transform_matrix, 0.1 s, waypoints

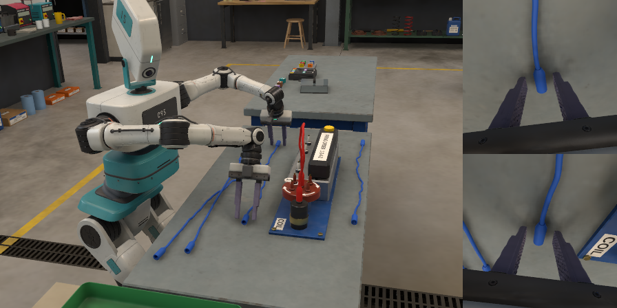R 510 -88 20, 12 -49 -86, 97 24 0, 44. L 351 554 20, -9 36 -93, -97 -24 0, 44. Base. Camera 1158 -1350 826, -44 81 -38, 88 47 -4
right matrix: -0.204 0.972 0.118 0.510 0.838 0.236 -0.493 -0.088 -0.507 -0.002 -0.862 0.020; gripper: 0.044
left matrix: 0.227 -0.970 -0.089 0.351 -0.900 -0.244 0.361 0.554 -0.372 -0.002 -0.928 0.020; gripper: 0.044
base: 0.000 0.000 0.000

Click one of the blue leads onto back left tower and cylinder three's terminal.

right matrix: -0.203 0.971 0.127 0.510 0.839 0.239 -0.488 -0.088 -0.504 0.007 -0.864 0.018
left matrix: 0.226 -0.971 -0.081 0.351 -0.904 -0.240 0.353 0.555 -0.363 -0.007 -0.932 0.016
